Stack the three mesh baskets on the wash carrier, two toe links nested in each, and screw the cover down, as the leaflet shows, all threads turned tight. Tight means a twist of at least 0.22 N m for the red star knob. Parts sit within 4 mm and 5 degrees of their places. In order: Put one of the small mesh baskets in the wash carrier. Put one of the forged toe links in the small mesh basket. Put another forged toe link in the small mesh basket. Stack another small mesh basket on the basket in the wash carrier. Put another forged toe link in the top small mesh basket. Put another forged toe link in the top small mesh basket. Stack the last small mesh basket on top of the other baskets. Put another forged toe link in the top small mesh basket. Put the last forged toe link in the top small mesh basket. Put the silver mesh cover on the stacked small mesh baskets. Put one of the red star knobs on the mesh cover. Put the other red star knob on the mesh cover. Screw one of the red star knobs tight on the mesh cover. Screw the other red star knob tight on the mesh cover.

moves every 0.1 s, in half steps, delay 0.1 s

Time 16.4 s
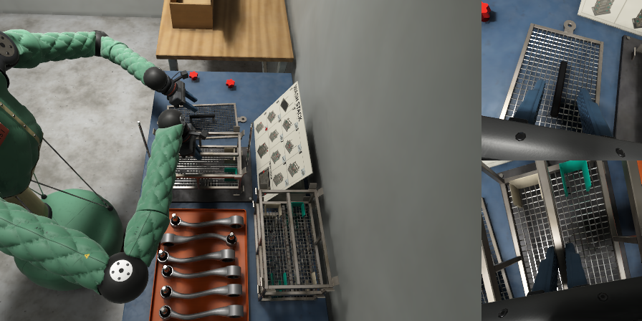C558 R482772425537593501503500400012e444713299 L473779493566575506510499401045e351771576

R498490498 L498494496
hold
hold
R498508498
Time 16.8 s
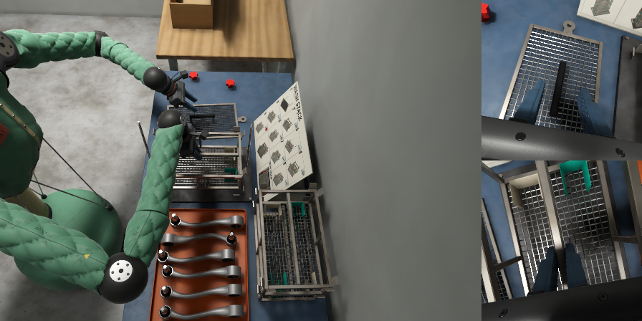C558 R482772425537593501503500400012e444713299 L473778493566575506510499401045e352771576

R500526500500500498500
R498532500
R498524498e500518508
R496520498e500514506
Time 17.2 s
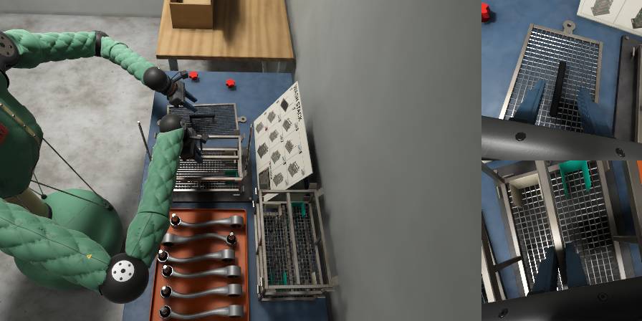C558 R482779425538593501503500400012e444716300 L473778493566575506510499401045e352771576

R496518498e500514506
R496506498e500512506
Re502502508
hold
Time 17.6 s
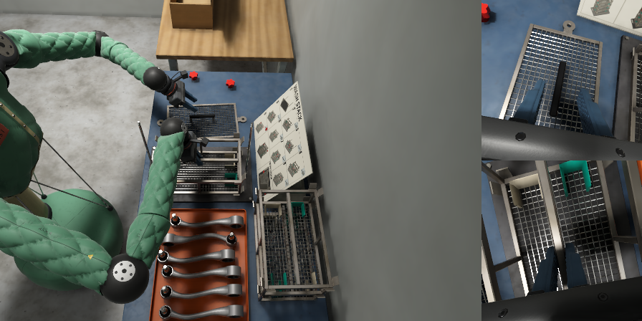C558 R482783425538593501503500400012e443719300 L473778493566575506510499401045e352771576

hold
R498498498500500500522
hold
hold
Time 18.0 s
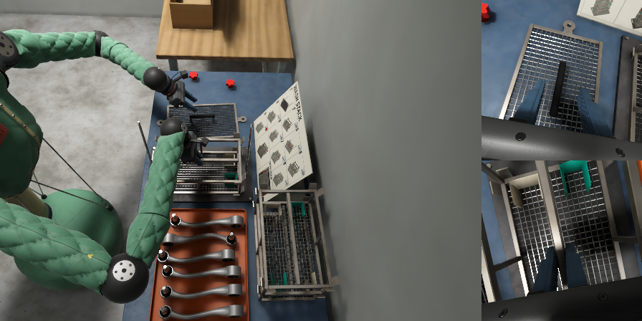C558 R482783425538593501503500400019e444718300 L473778493566575506510499401045e352771576

hold
R498488498
R498466496
R499444488500498502500
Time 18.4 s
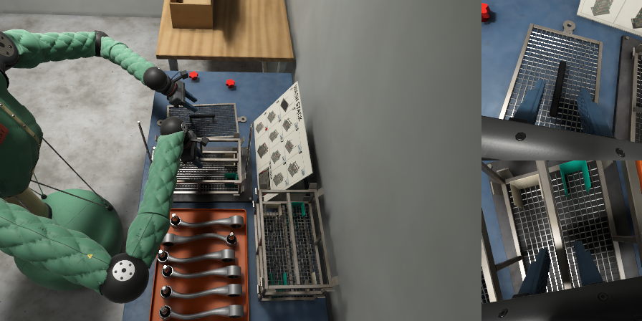C558 R482781425538593501503500400034e444718300 L473779493566575506510499401045e352771576

R500430474500498504500
R505440452500496508500
R509468423499496514500e476478443
R510496407499494518500
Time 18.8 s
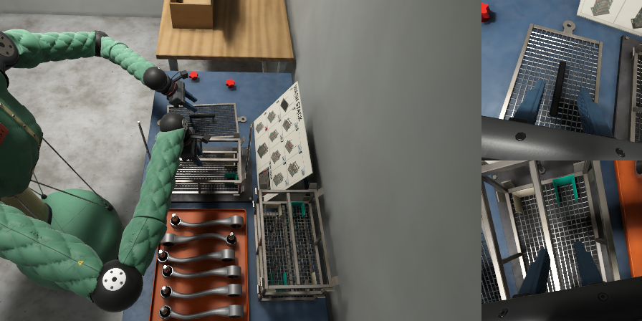C558 R483769417533594502505500400034e442712294 L473778493566574506510499401045e352771576

R512508403499494518500
R512512405499494518500
R510514405497494518500
R508514407497494518500e467500450
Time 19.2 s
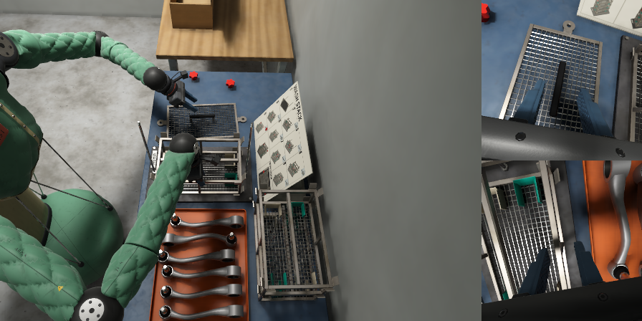C558 R486772397520598502510500400034e434711279 L473778493566575506510499401045e352772576

R510516405499494518500
R510518409499494518500
R509520415497494516500
R508516429497496512500
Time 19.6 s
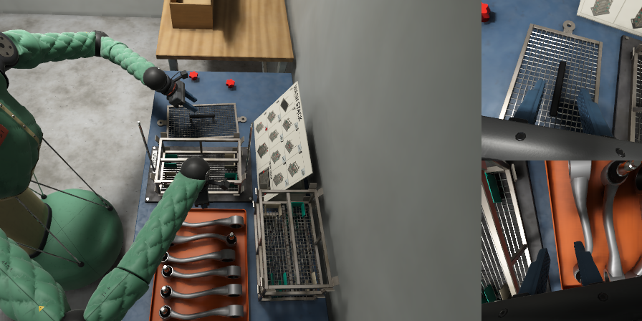C558 R488776377506600501514500401034e425711267 L473778493566575506510499401045e352771576

R505510448499496510500 L498498500
R502506466
R499500488500500502500
hold
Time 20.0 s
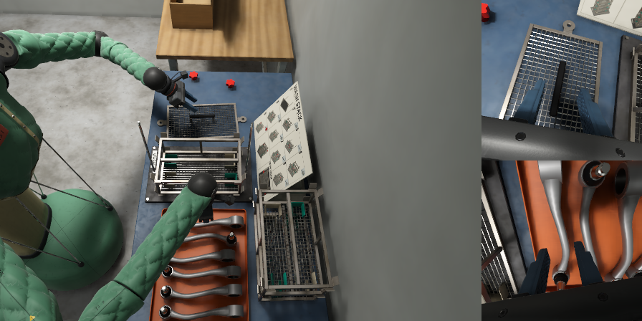C558 R490779367500600501517501401034e421712261 L473778493566575506510500401045e352771576

hold
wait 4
R498498502
hold
R498496500
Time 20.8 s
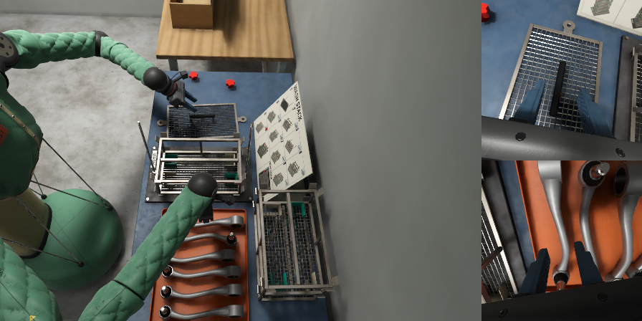C558 R490779368500600501516500401034e421712262 L473778493566575506510500401045e352771576

hold
R498500498
R498522498
R498544500498500500500e509518513
